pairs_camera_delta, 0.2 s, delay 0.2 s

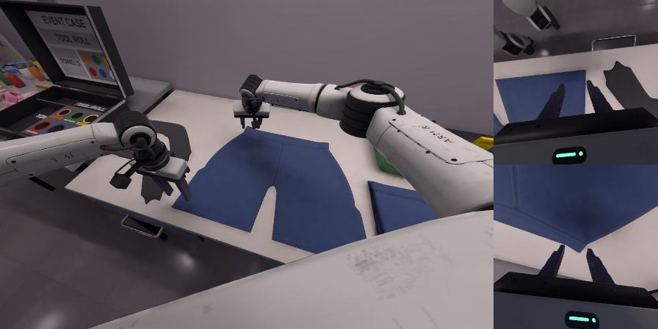R 20 -176 741, 1 18 98, -100 -1 1, 55. L -218 93 527, 0 62 79, -97 -21 16, 55. Base. Head -15 52. Camera 1360, 0 -62 -79

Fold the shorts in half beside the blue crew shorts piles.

R: position x=-1 y=-8 z=+18 rotation rx=+2.0 ry=+0.5 rz=+0.4 | L: position x=+5 y=+5 z=+8 rotation rx=+0.0 ry=+1.3 rz=+1.2 | base forward=+0 left=+0 turn_left=+0.0
